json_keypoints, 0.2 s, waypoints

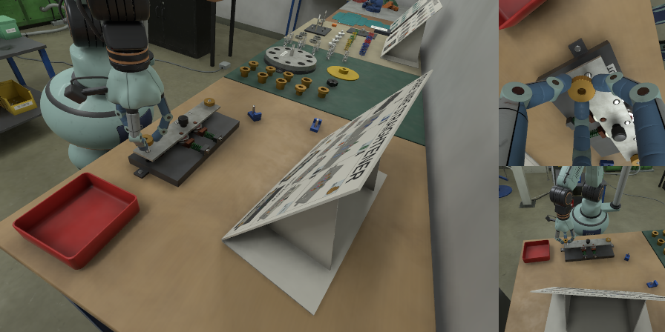R 310 -206 88, 0 0 -100, -52 85 0, 24, tips 0 -21 147, 18 10 146, -16 9 146. Base. Camera 650 -495 423, -26 68 -68, 88 45 12
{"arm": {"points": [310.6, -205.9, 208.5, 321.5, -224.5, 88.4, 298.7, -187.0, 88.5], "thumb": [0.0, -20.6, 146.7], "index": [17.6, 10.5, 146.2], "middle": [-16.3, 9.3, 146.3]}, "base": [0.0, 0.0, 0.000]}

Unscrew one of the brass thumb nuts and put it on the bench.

{"arm": {"points": [336.5, -218.6, 211.5, 339.6, -232.3, 91.4, 332.5, -204.4, 91.5], "thumb": [0.0, -8.6, 141.7], "index": [3.6, 1.5, 138.2], "middle": [-2.3, 1.4, 138.3]}, "base": [-0.1, 0.0, 0.000]}
